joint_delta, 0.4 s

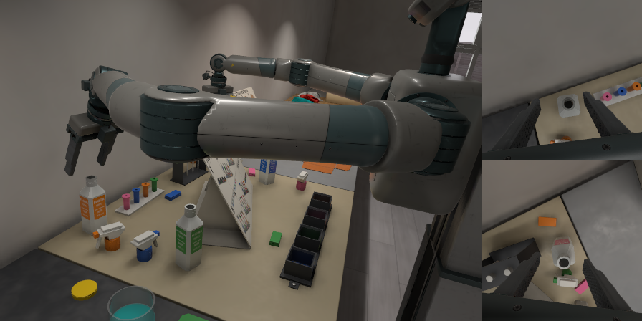R joints 94 37 -94 56 -86 91 -128, 767 -390 192, -1 0 -100, -55 -83 0, 80. L joints 93 37 -92 76 -102 65 -149, 841 262 208, 46 -10 -88, -19 -98 1, 81. Torso joints 749. Base. Camera 196 872 563, 31 -88 -36, -93 -36 9

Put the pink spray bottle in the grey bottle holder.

R498500499501497494501500 L477498496487477464497500 B500500500
